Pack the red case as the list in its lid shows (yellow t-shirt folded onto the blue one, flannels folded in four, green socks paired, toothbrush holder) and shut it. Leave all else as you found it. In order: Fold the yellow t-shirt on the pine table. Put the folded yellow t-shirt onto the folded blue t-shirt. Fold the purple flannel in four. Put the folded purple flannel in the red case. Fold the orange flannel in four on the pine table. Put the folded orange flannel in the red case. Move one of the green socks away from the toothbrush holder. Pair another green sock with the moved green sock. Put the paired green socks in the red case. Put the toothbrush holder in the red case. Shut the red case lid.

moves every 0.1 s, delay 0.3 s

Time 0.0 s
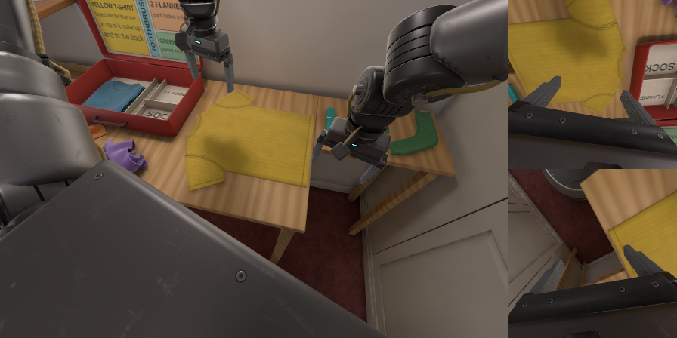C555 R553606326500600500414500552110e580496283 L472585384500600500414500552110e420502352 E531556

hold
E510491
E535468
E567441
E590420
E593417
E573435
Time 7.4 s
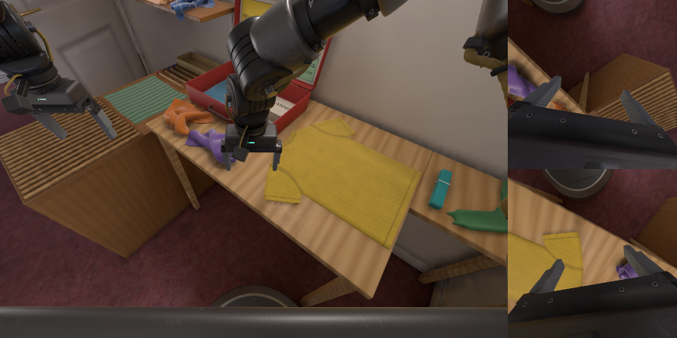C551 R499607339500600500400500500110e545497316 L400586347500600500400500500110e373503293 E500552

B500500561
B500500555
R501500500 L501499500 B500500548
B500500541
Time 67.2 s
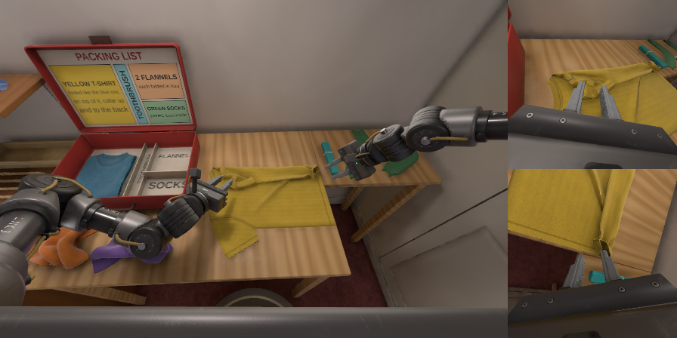C551 R566641361455586522450455574031e633543309 L478638352539544581590500456028e388599310 E500552

R486499506495507496500e484502515 L505497516493498501500
R486500505494507496500 L504499514492498502503e505443528
R487500504495506497500 L504498512492498502500e510440528
R488500504495506497497 L502499511492498502500e512451522
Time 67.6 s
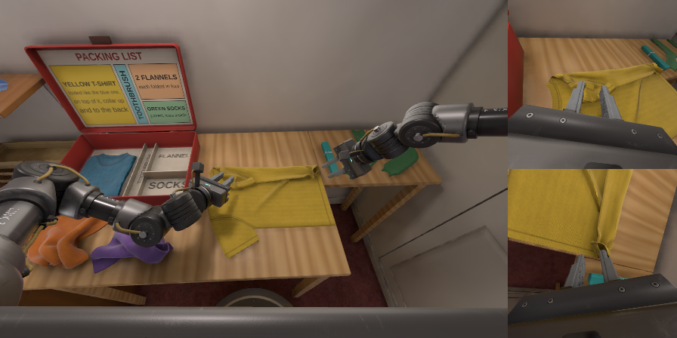C551 R562641363459589521454460579028e629544313 L479638356537549579591498458031e388588316 E500552

R489499505495507497500 L503500511492498502500e515468516
R488499505495507496500 L502500511492497502500
R488500504495507496500 L502501511491497502503
R489500504495507496500 L502501511491497502500
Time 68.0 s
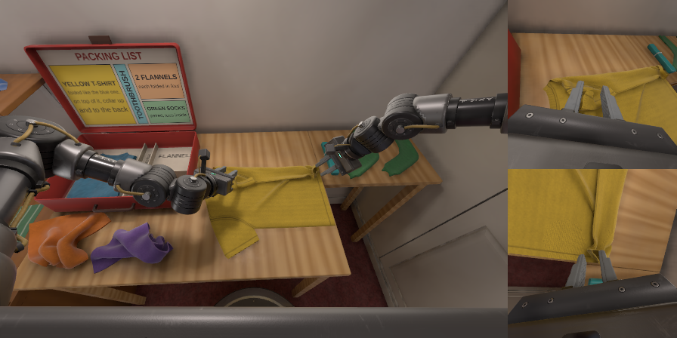C551 R557641365465592517460469586025e622543319 L481637362534558574592496461032e393569326 E500552

R491500504495507496500 L503501509491498502500
R492500504495507497497 L504501507492498503500
R492499503495507497500 L504501506491496503500
R493500502495507496495 L505502505489495502500
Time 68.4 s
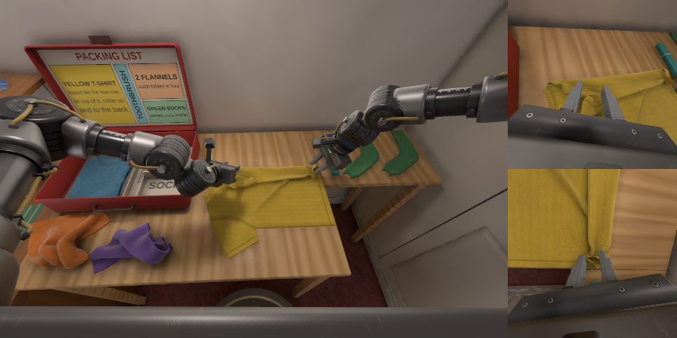C551 R553641367472595514468477592025e613541324 L482637366530567568593494465035e401563330 E500552

R495500502495506496500 L506502505488495502500
R496500502494506497500 L506504505487495502500
R497500502495506497500 L506505505487494502500
R498501502497504498500 L507507504488494502500
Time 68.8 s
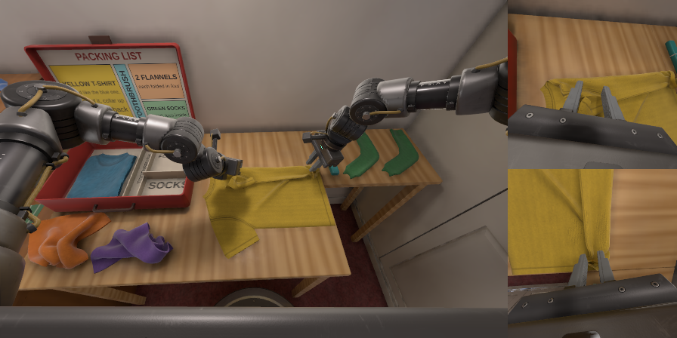C551 R550640368478597509476486596020e606540328 L484637368524577559596492472035e409558333 E500552

R499503501498503499500 L507508503488495502500
R499504501499503499500 L506508503488495502500
R498505501499503499500 L505508503488495502500
R498505501498503499500 L505509503488495502500
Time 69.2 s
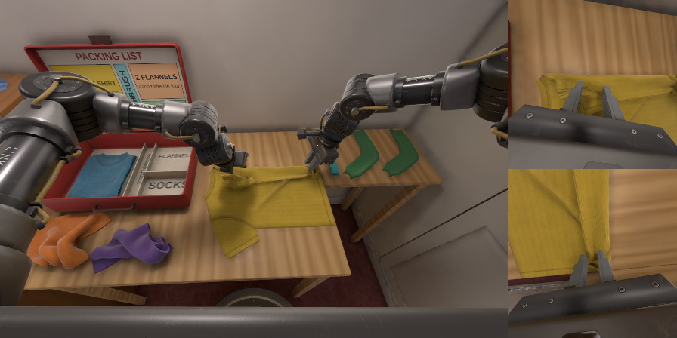C551 R549641369481598505482492598020e602541329 L487640370518587546598490481035e417557335 E500552

R499507501498503499500 L504509502488495502500
R499508501499502499500 L504509501488495502500
R499510501499502499500 L502509501490495503500
R499510501498503499500 L502509501494496503500
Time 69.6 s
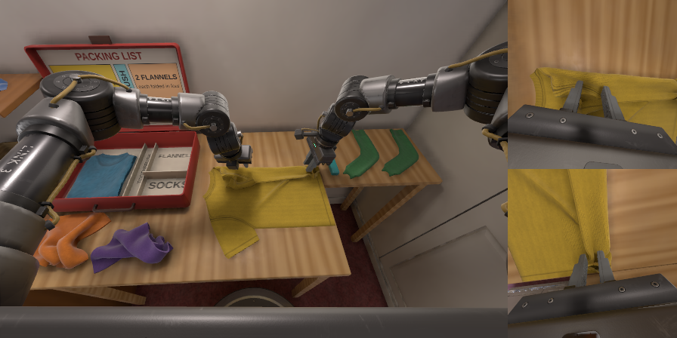C551 R548643369483598503486494599020e600542331 L489644371512594531599490490035e425557337 E500552

R500510500498503499500 L501509501496497503500
R500511500498503499500 L501510501496497503500
R499512500499503499500 L501511500496497503500
R499512501499503499500 L501512500497497503500
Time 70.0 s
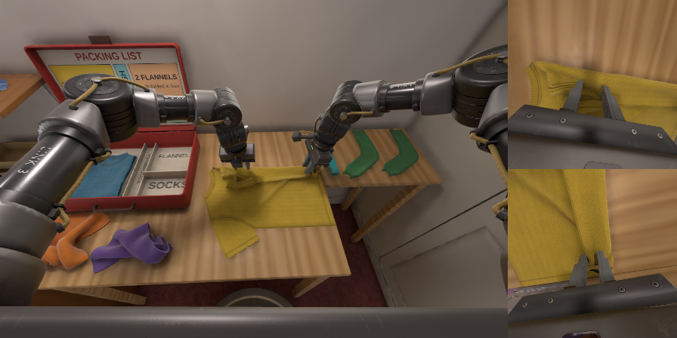C551 R548648369484599502490497599020e597546332 L490648372507597521600493497035e432559337 E500552

R500512501499503499500 L500512500497497503500
R500513500498503499500 L500512500497497503500
R499509500 L500509500498497503500
hold
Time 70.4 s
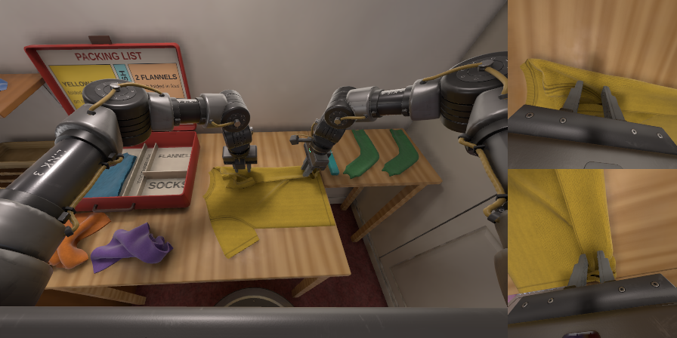C551 R548653370485599500494499600020e595549333 L490653372502599516600498502035e438562337 E500552

L500500500500500500500
R500500499
hold
hold
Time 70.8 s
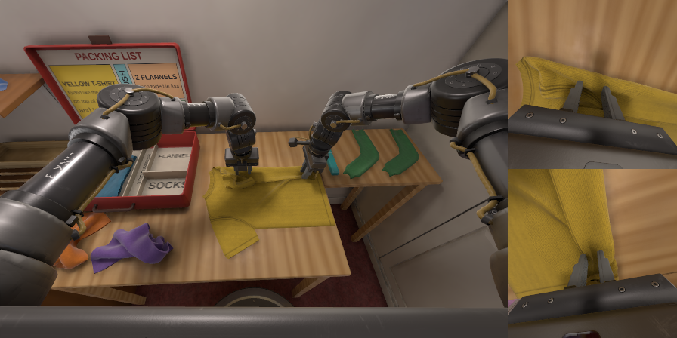C551 R548655370486599499496500600020e594551333 L490655372499599514600500504035e441563336 E500552

hold
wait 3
R505500500 L500500493
R509501500 L500500487
R510501500 L501501483
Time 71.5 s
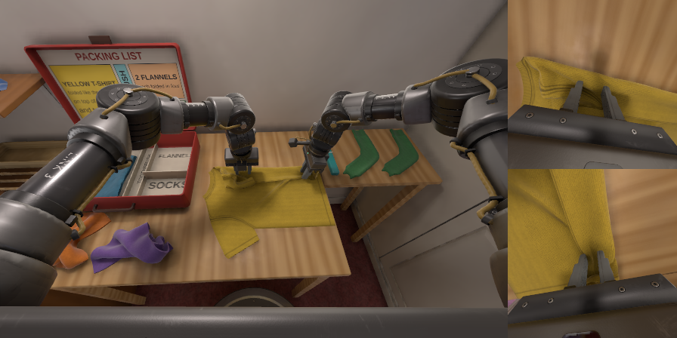C551 R548655370486599499496500600020e594551333 L490655372500599514600500504035e441563337 E500552

R509501500 L501501483
R510500501 L500501484
R510500501 L500500485
R509500500 L500500485
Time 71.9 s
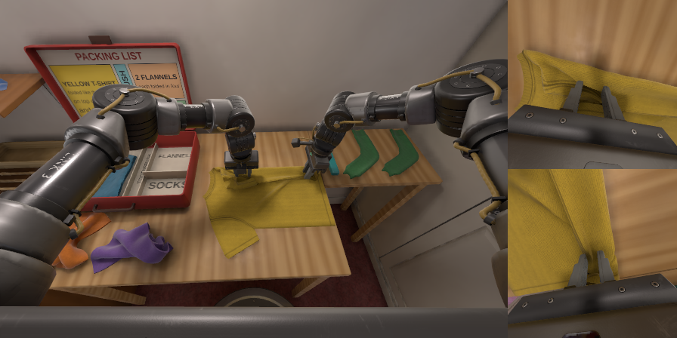C551 R551656370486599499496500600020e596551333 L491655367500599514600500504035e439564337 E500552

R509501499 L501500484
R509501500e507503496 L501500485e498497500
R509500500e508506497 L500500485e500493501
R508500500 L500500486e501492501
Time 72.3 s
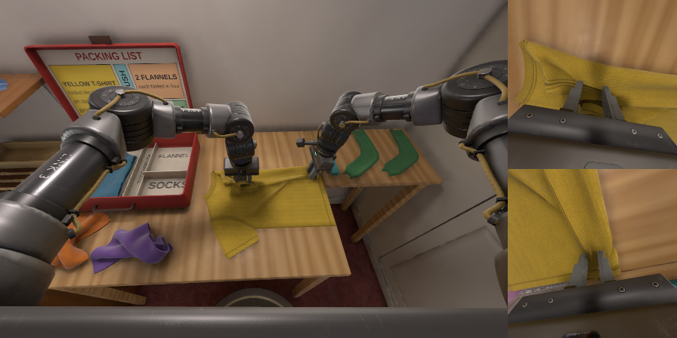C551 R555656370486599499496500600020e599551332 L491655361500599514600500504035e437565337 E500552

R508500500 L500500485e502494501
R507500500 L500500485
R507500500 L500500486
R507500500 L500500486
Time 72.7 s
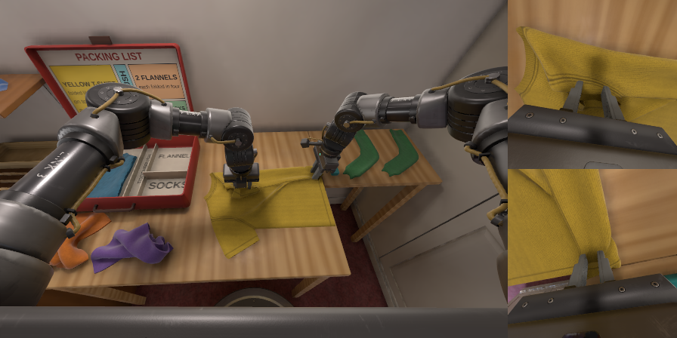C551 R558656370486599499496500600020e602553330 L491655355500599514600500504035e437562337 E500552

R507500500 L500500486e503496500
R507500500 L500500486e505493500
R507500500 L500500486e504491501
R507501499 L500501486
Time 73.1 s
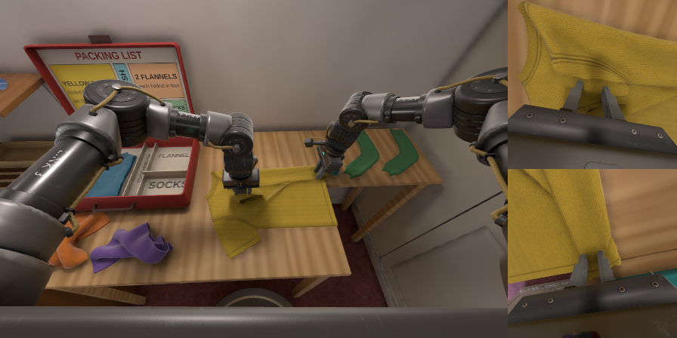C551 R561656370486599499496500600020e604552330 L491655349500599514600500504035e437561337 E500552

R506500499 L500500486
R506499500 L500498487
R505500499 L500500486
R505500499 L500500487
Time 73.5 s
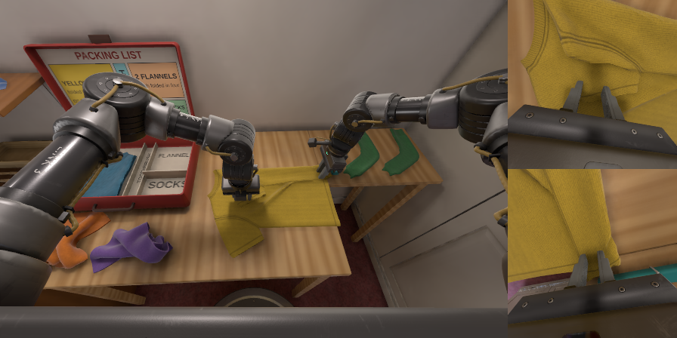C551 R564655370486599499496500600020e606551329 L491654343500599514600500504035e438558337 E500552

R505500499 L500500487
R506497498 L500498488
R505493496 L500495488e506490500
R505488493 L500490488e509480500
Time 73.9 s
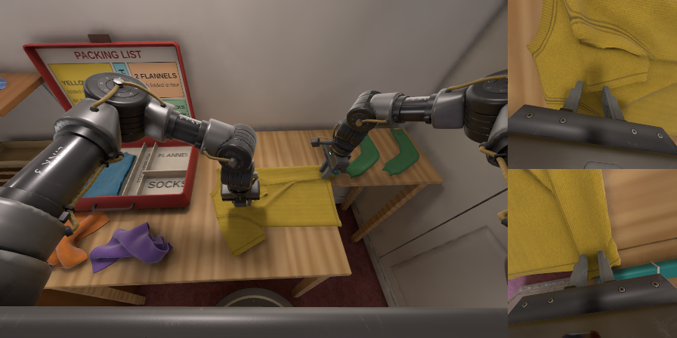C551 R566655370486599499496500600020e607552328 L491654337500599514600500504035e438559337 E500552

R504485490 L499487487
R504482488 L499485487
R503482489 L499486489
R502488493 L500490494
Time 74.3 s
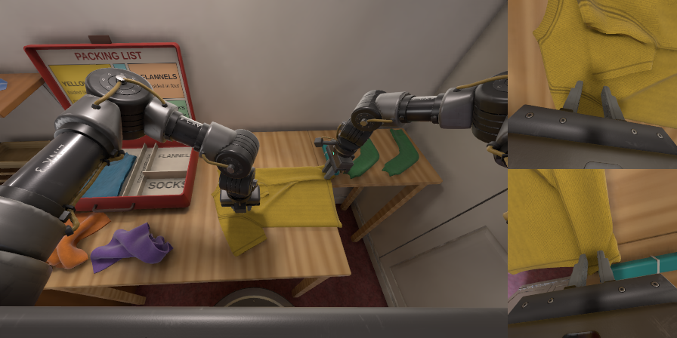C551 R568653367486599499496500600020e611549326 L491653332500599514600500504035e441555337 E500552

hold
hold
hold
R499500500
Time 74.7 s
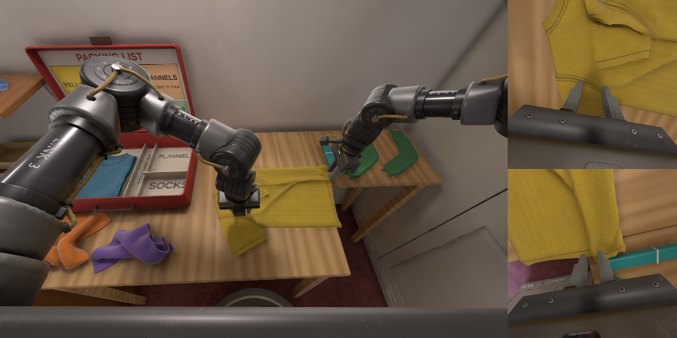C551 R570647364486599500496500600020e614546324 L491648329500599515600500504035e441552337 E500552

hold
hold
R499500500
hold
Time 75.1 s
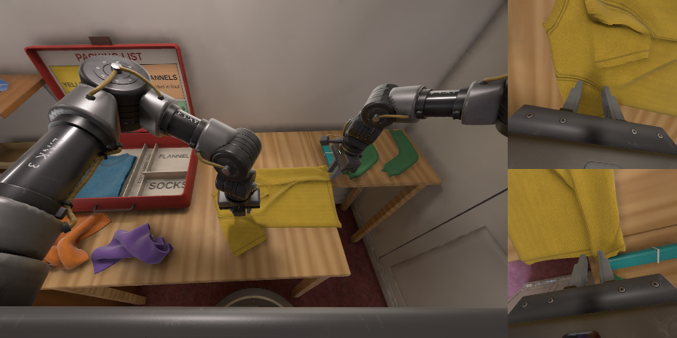C551 R570647364486599499496500600020e614546324 L491648329500599514600500504035e441552337 E500552

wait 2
R499498490500500499503 L501498495499505501500
R498497481500500498500 L501496490498510501497
R497496478 L502495488498513501500
R497497478500500498503 L502496488499513501500
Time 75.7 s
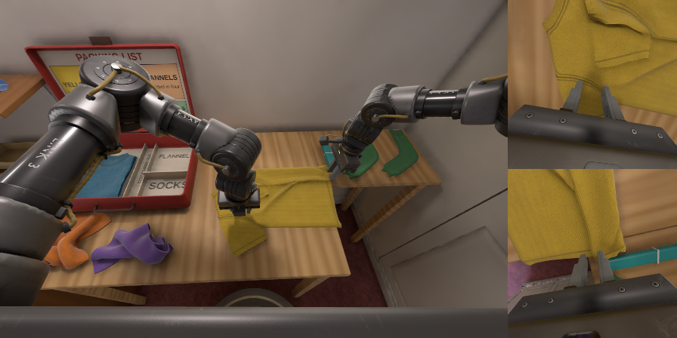C551 R569647364486599499496500600020e614546324 L491648328500599514600500503035e441552337 E500552

R497498479 L502497489499513502500
R497499480500499498500 L501498490499513502497
R497500480500499498500 L502498489498513501500
R497500480500500498504 L502499489498512501500
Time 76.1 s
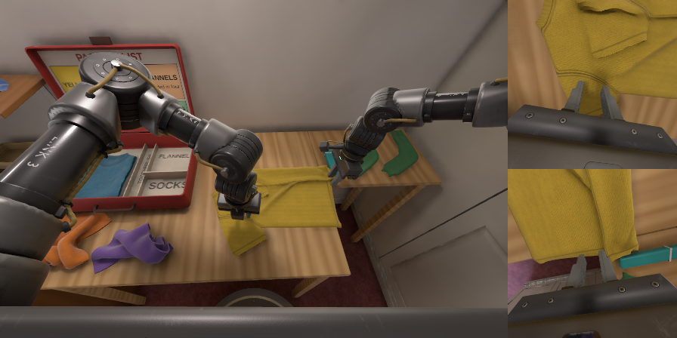C551 R568646355489599500496500600025e617544322 L492647324500599512599502485032e443550337 E500552

R497499480500500498500 L501499489498512502500
R497499481500499498500 L501500489498513502500
R497501482500499498500 L502500490498513501500
R497502483500500498500 L502501490498514500500
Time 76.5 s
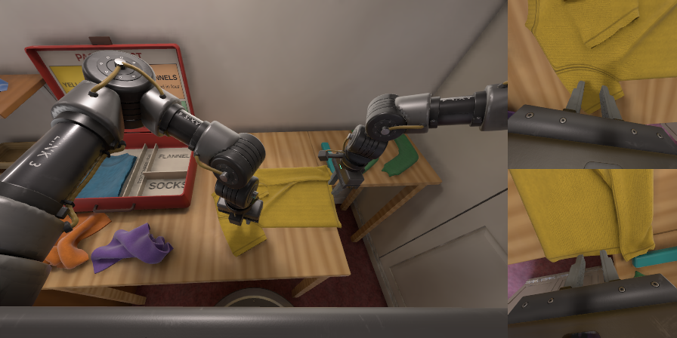C551 R567646346492600500495500600029e619544321 L492646319500600510594503467029e445550337 E500552

R497502483 L501502490498514500500
R497503483500500498500e497499502 L501503490498514501500e506501499
R497505484500499498500e495500503 L502504490498514501500e507501500
R497506484e495502503 L502505490498514500500e504503500
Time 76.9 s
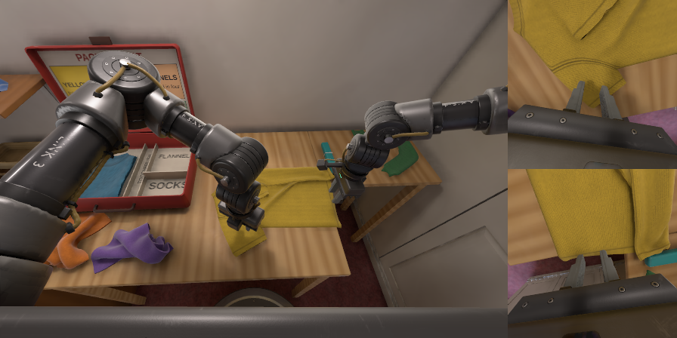C551 R566646339494600500495499600029e618544321 L493646315500600507586503449029e446550337 E500552

R498506484499500499500e495503503 L501507490498513500500
R497507485499500498500e495506504 L501508490498514500500
R496508486500499498500e493508505 L501508490498514501500
R497509486 L501509490498514501500
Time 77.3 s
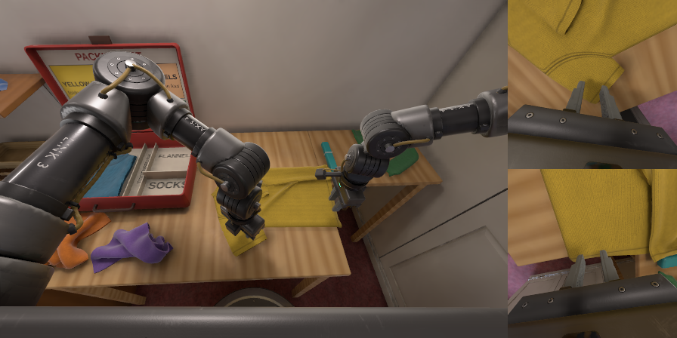C551 R565648332496600500494500600029e617544322 L494648311500600504574502432029e448551337 E500552

R497509486500500499500 L501509490498514500500
R498509487500500498500 L501509491498513500500
R498506492 L500506495499508500500
hold
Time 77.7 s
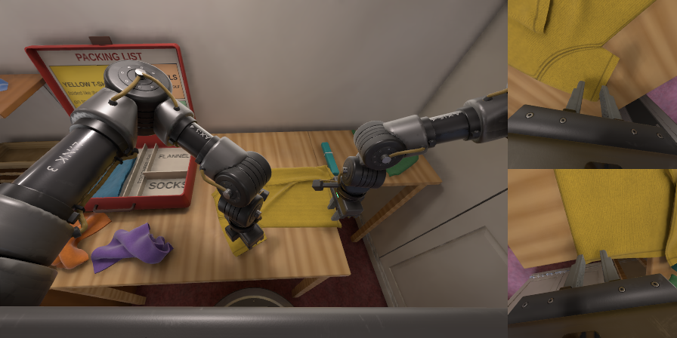C551 R564652326499600500493500600029e614548324 L494652307500600501558501419029e450555336 E500552

L500500500
hold
hold
hold
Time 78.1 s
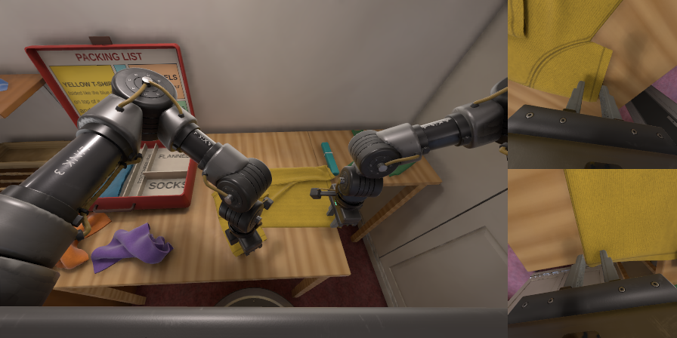C551 R563654323500600500493500600029e613550325 L494654305500600500550500414029e450557336 E500552

hold
hold
R501500500
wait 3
R499502500 L500502500
R499504501 L500504500
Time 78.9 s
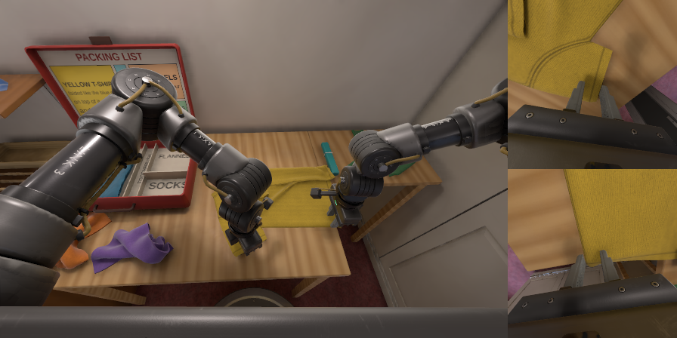C551 R563654323500600500493500600029e613549325 L494654305500600500550500414029e451557336 E500552

R500505501 L500506501
R500505501e503510500 L499506501
R500505501e504512497 L499505501
R500505501e504511498 L500505500
R500503501 L500503500
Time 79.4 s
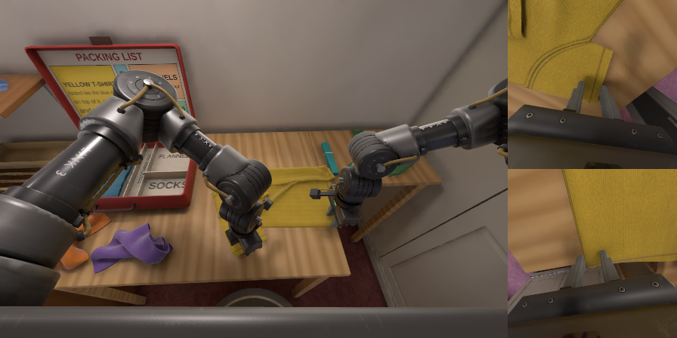C551 R563655324500600500493500600029e613552325 L494656305500600500550500414029e450558336 E500552

hold
L499500500500500500497
hold
L500500500
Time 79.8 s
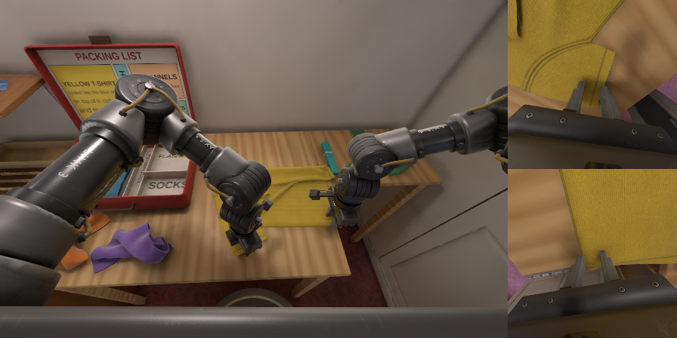C551 R563657324500600500493500600029e614554324 L494657305500600500550500414029e450559336 E500552

hold
hold
hold
hold
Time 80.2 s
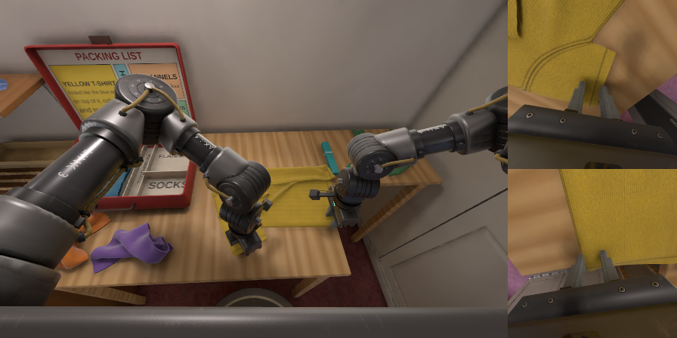C551 R563657324500600500493500600029e614554324 L494657305500600500550500414026e450559336 E500552

R499501500 L500501500
R499503500 L500502500500500500503
R500503499 L500503500
R500502499
R500503500500500500497 L500502500500500500497
R500502500500500500509
R500502500499500500490
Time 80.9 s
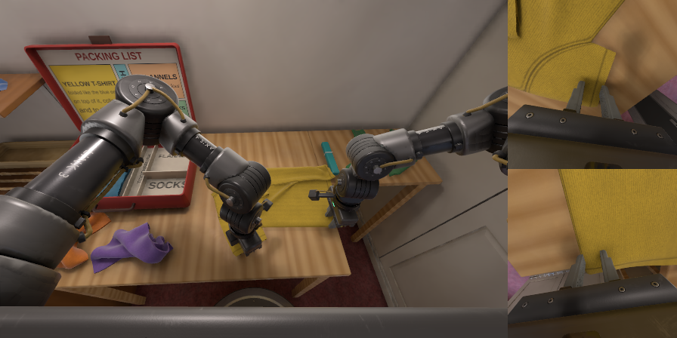C551 R563657324500600500493500600029e614555325 L494657306500600500550500414029e450560336 E500552

hold
hold
R500502499500500500505 L499503500500500500497
L499502501
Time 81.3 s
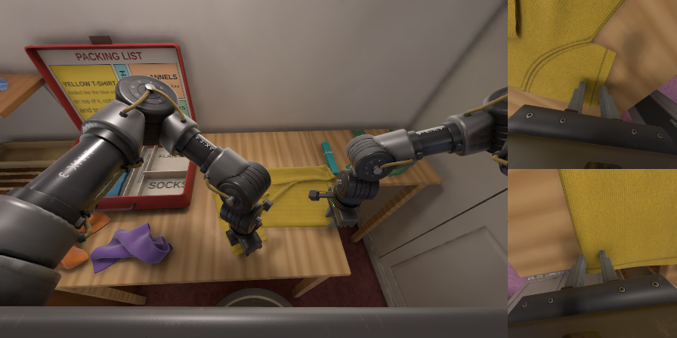C551 R563657324500600500493500600021e614555325 L494657306500600500550500414026e450560336 E500552

R500503500
hold
R500502501499500500496 L499502501500500501496
L499503502
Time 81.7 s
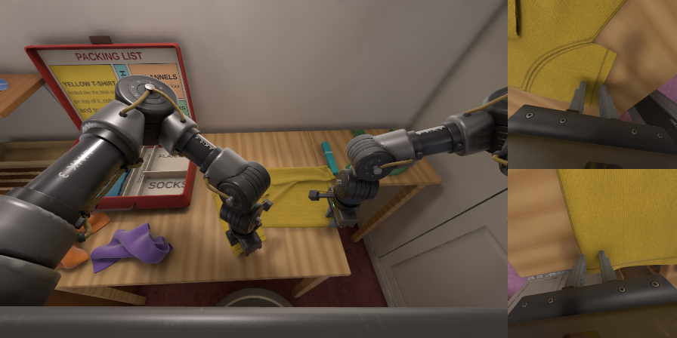C551 R563657324500600501493499600024e614555325 L494657306500600500550500414023e450560336 E500552

R500502502499500500490 L499503502500500500496
R500502502 L498502503
R500502503500500500497 L498502503500500500496
R500502504 L498502503
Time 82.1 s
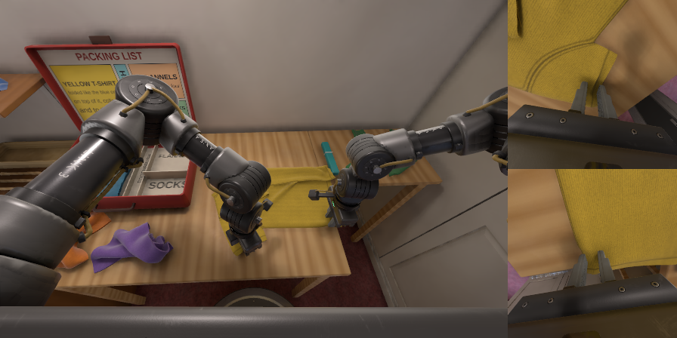C551 R563657325500600500493500600015e614555325 L494657306500600500550500413016e450560336 E500552

R500503503500500500497 L498502503500500500497
R500503503 L498503504
R501502503500500500497 L498503503500500500497
R500502504 L498502503
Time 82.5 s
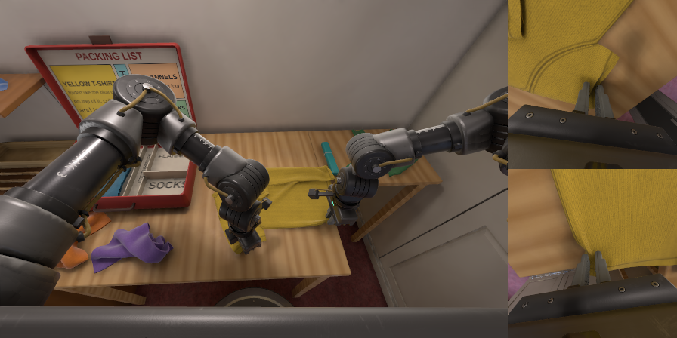C551 R563657326500600500493500600008e614555325 L494657307500600500550500413008e449559337 E500552

hold
R500503502 L499503502
hold
L499502502500499501490
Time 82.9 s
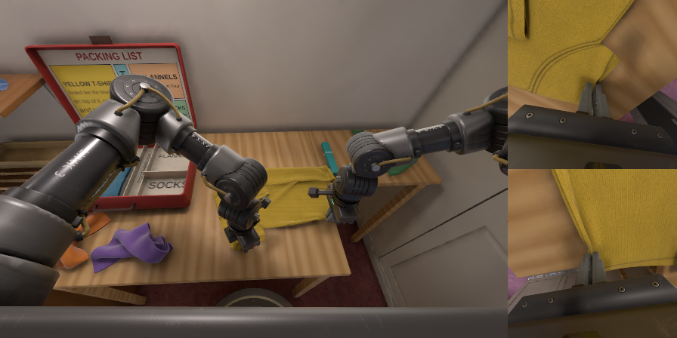C551 R563657327500600500493500600004e614555325 L493657308500600500550499413005e448559337 E500552

R501502501
L499503501
hold
hold
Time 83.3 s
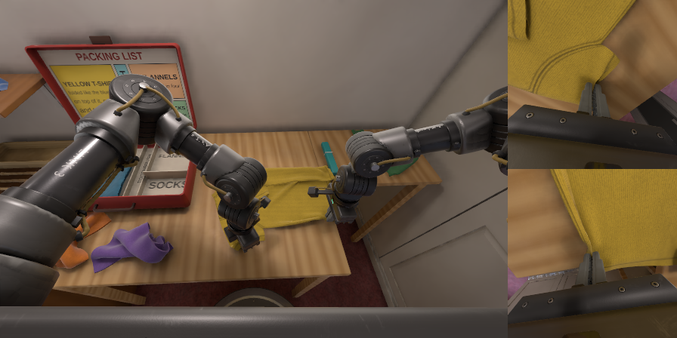C551 R563657327500600500493500600004e614555325 L493657308500600499550500414004e448559337 E500552

R500503501
hold
hold
L500502501
R500502500
L500503501
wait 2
R500503501
hold
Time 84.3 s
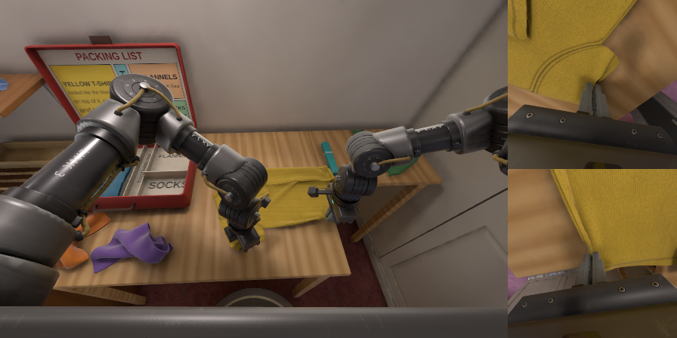C551 R563657327500600500493500600004e614555325 L493657308500600499551500414004e448559337 E500552

hold
L499502501
hold
R500502500 L500503501
hold
hold
hold
R500503501
hold
L500502501
hold
L500503501
R500502500
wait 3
R500503501
hold
L500502501
hold
L500503501
R500502500
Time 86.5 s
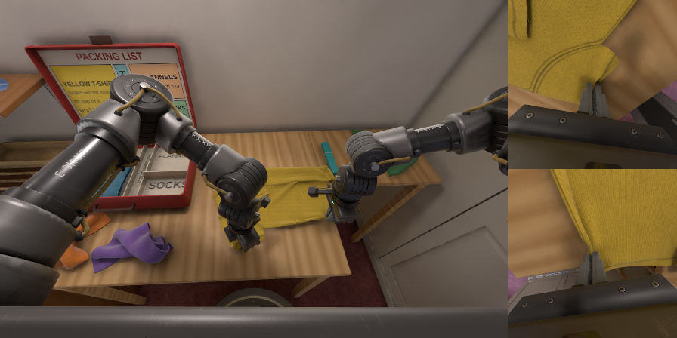C551 R563657327500600500493500600004e614555325 L493657308500600499551500414004e448559337 E500552

hold
hold
R500503500
hold
hold
L500502501
R500502501
L500503501
hold
R500503500
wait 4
L500502501
R500502500
hold
hold
R500500500499500500500 L500499501500502500500
R500498501498500500500 L500495502500503500500
R500497501498500500500 L500492502499504500500
R500496501498500500500 L500490502499504500500
R500495501498500500500 L499490502499503500500
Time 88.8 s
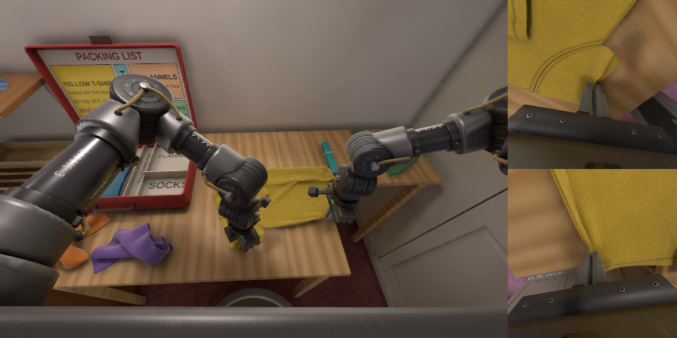C551 R563657327500600500493500600004e614554325 L493657308500600499549500413004e448558337 E500552

R500496502 L500490503499503500500
R500496502498500500500 L500490504499504500500
R500496502 L500490505499505500500
R500496503498500500500 L499490506499505500500
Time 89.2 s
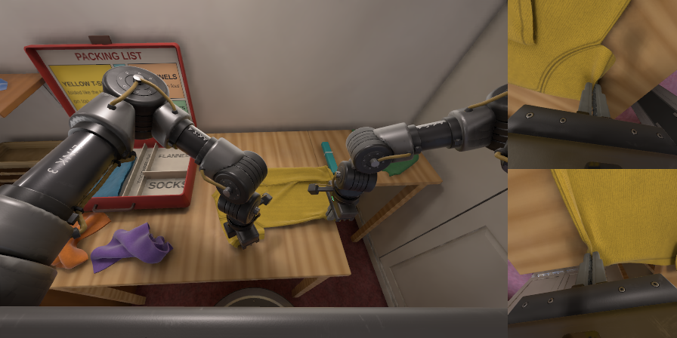C551 R563655327500600497493503600004e614553325 L493653309500600498545499411004e446555337 E500552

R500496503497500500500 L499490507499505500500
R500496504 L500490508499505500500
R500497504498500499500 L500490509499505500500
R500497504497500499500 L499490511499505500500
